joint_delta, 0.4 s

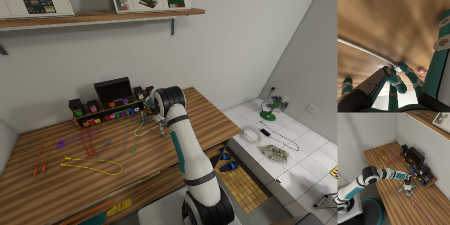R joints 1 52 81 -28 54 115, 675 -104 10, -5 -38 -93, -13 -92 38, 33, tips 0 28 100, 114 -34 128, 14 18 149, -15 17 149, -113 -37 128. Torso joints 631. Base. Camera 18 153 783, 67 -30 -68, -41 -91 0

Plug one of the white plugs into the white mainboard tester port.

R499504499497499504481t500500500i497498502m488490497r514489497l501501501 B500500500
